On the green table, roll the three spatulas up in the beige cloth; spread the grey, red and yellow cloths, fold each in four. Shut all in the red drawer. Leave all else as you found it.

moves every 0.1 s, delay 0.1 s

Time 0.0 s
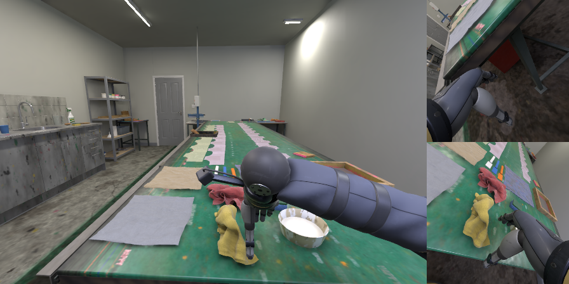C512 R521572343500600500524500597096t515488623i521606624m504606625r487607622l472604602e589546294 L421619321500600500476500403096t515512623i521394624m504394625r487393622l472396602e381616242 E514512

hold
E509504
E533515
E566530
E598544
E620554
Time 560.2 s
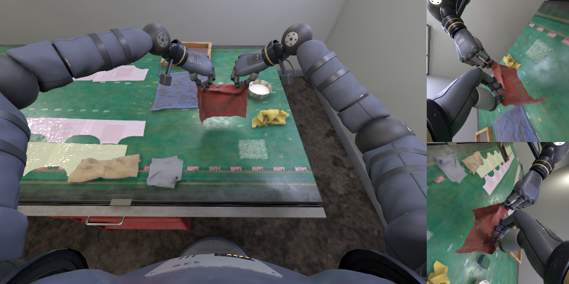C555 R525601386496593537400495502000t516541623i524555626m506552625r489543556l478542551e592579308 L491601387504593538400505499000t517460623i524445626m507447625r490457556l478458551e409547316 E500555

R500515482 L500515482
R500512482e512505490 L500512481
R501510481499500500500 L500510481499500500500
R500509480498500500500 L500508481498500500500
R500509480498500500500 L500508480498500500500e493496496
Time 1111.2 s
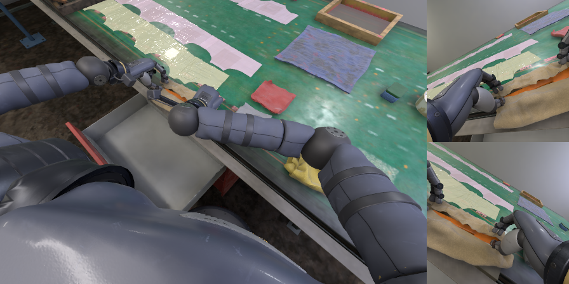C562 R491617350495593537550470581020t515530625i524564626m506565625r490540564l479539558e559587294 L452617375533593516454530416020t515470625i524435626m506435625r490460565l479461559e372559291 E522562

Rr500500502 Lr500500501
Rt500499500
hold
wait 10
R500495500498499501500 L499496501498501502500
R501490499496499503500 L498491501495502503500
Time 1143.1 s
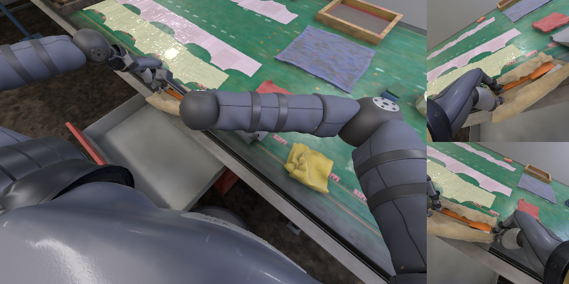C562 R493608335473594520560500580000t515546623i527550626m503543624r490543556l478542551e570569298 L455612365517598490443501418013t514468625i524441627m507439626r490460565l479460558e374554297 E522562

L511496492495500495500t501505500i499492499
L510499491496500495500t501501500l501501501
L510501491497500495500
L511501491497500495500
L511501490497500496500t501499500
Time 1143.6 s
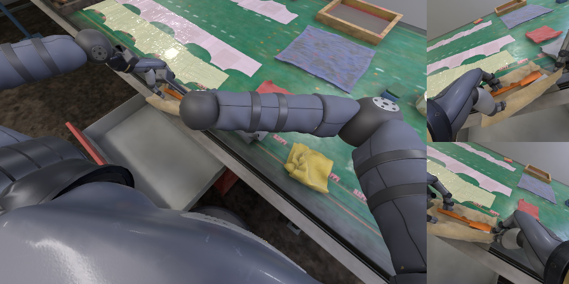C562 R493608335473594520560500580000t515546623i527550626m503543624r490543556l478542551e571569299 L461611360526595482443500418031t514476624i524430626m507431625r490460566l479461560e374553298 E522562

L511501490497500496500
L511501489497500496500
L511502490498500496500
L509502492498500497500
L506501494
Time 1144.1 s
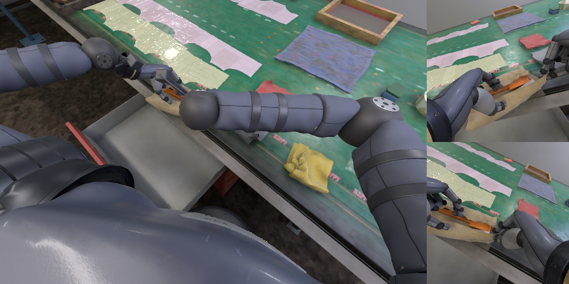C562 R493608335473594520560500580000t515546623i527550626m503543624r490543556l478542551e570569299 L467611354533592477443500418030t515476624i524430626m507431625r490460566l479461560e374552299 E522562

hold
hold
hold
L500501500
L500502500
L500504499
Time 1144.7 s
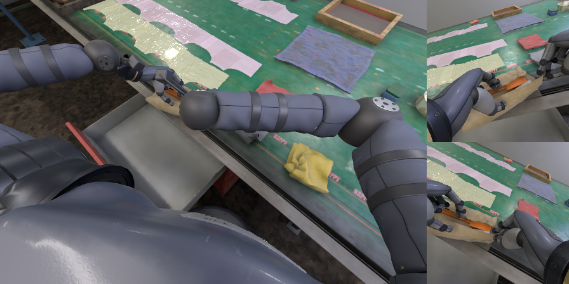C562 R493608335473594520560500580000t515546623i527550626m503543624r490543556l478542551e570569299 L468612353533591477443500418030t515476624i524430626m507431625r490460566l479461560e374551299 E522562

L500505499501500500500
L500505498
L500505498501500501500
L500506499
L500505499
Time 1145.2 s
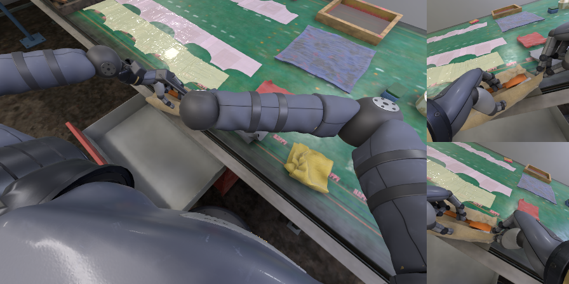C562 R493608335473594520560500580000t515546623i527550626m503543624r490543556l478542551e571569299 L468615353533592478443500418030t515476624i524430626m507431625r490460566l479461560e374551299 E522562

L499505499
L499505499500500501500
L500505499501500501500
L500505499
L500504499
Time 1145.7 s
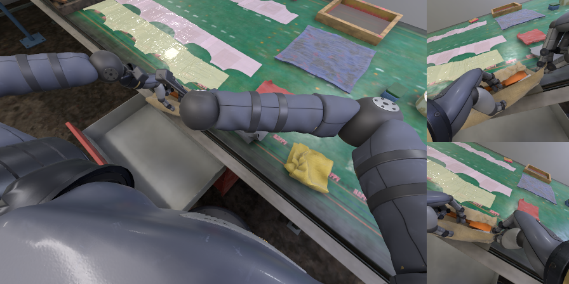C562 R493608335473594520560500580000t515546623i527550626m503543624r490543556l478542551e570569298 L468618352532592479443501418030t515476624i524430626m507431625r490460566l479461560e375551300 E522562

L500502499500500501500
hold
L500500500
hold
Lt500496500i500505500m500505500
Lt500495500i500506500
Lt500495500i500506500m500506500
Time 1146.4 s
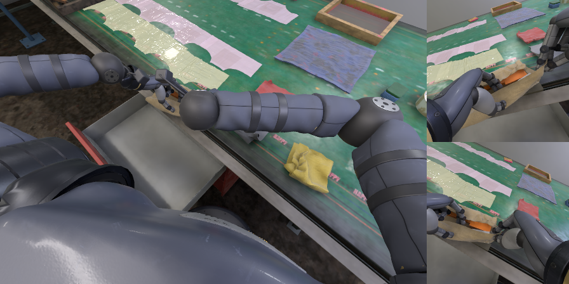C562 R493608335473594520560500580000t515546623i527550626m503543624r490543556l478542551e570569298 L468619352531593478443500418028t515475624i524431626m507432625r490460566l479461560e375550300 E522562

L500499500501500501500t500496500i500506500m500506500
Lt500496500i500506500m500506500
L501499500t500496500i500506500m500506500
L501499500501500501500t500496500i500507500m500506500
Lt500496500i500507500m500506500
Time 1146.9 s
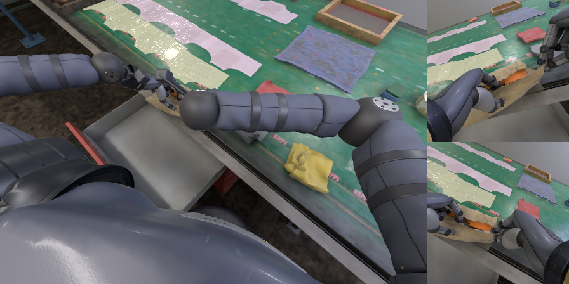C562 R493608335473594520560500580000t515546623i527550626m503543624r490543556l478542551e570569299 L468618352530593479443500418011t515468624i524441626m507442626r490460566l479461560e375550300 E522562

Lt499496500i500507499m500506499
L500499500501499501500t499495500i500507499m500506500
Lt500495500i500506499m500506500
Lt500494500
L500500499t500493499
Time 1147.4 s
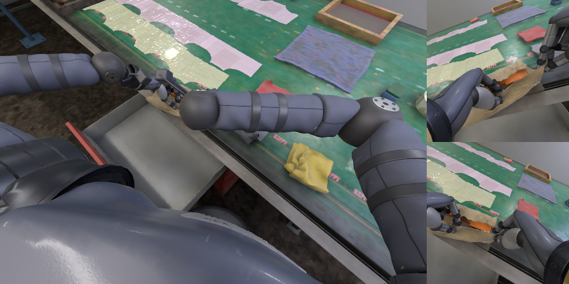C562 R493608335473594520560500580000t515546623i527550626m503543624r490543556l478542551e570569299 L468618352529594481444501417000t515463625i524451625m507450626r490460566l479461560e375550300 E522562

Lt501492498i499503499m499505498
Lt501484495i498506498m498509496r500500498l500499498
Lt502477491i496509496m498512493r500500497l500500497
Lt503475490i496510496m498513493l501500497
Lr500500497l501500497
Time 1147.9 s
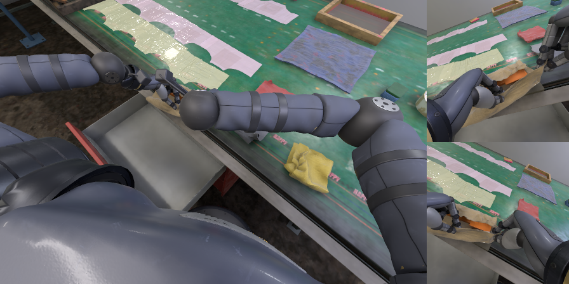C562 R493608335473594520560500580000t515546623i527550626m503543624r490543556l478542551e570569299 L468618352529594481444501417000t514463626i524453625m506450627r490460565l479461558e375550300 E522562

Lr500500497
Ll500500498
Lr500500497l500500498
Ll500500498
Lr499500497l500499498
